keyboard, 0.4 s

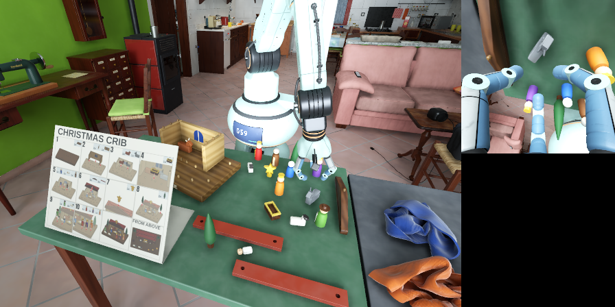R 262 449 593, 22 96 14, -72 7 69, 47, tips 0 -31 147, 27 16 147, -27 16 147. Base. Camera 559, 0 54 84, 100 0 0

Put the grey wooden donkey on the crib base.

> d4 f18 s2 i1 e4
